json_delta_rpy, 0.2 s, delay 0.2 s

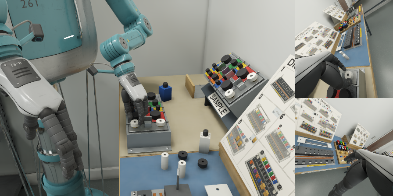R 507 -253 272, 0 0 -100, 100 0 0, 96, tips 15 -12 123, 21 106 124, 4 106 125. L 357 91 98, 0 -1 -100, -99 11 0, 17, tips 15 -24 124, 15 -70 126, 7 -43 74. Base. Camera 814 -390 512, -57 68 -46, 77 64 -1

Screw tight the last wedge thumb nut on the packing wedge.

{"left": {"rotation": {"roll": 0.1, "pitch": -0.1, "yaw": 23.1}}}
